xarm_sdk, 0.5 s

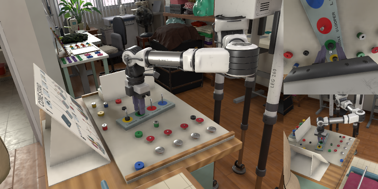R 690 -51 50, 0 0 -100, -6 100 0, 32. Base. Camera 1040 666 501, -41 -80 -44, -86 50 -10
arm.set_servo_cartesian([689.8, -51.5, 49.5, 179.7, 0.3, -176.3])
arm.set_gripper_position(249)
base.move(0.0, 0.0, 0.0)

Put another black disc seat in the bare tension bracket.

arm.set_servo_cartesian([698.6, -90.0, 94.6, 180.0, -0.1, -175.8])
base.move(-0.1, 0.1, 0.0)
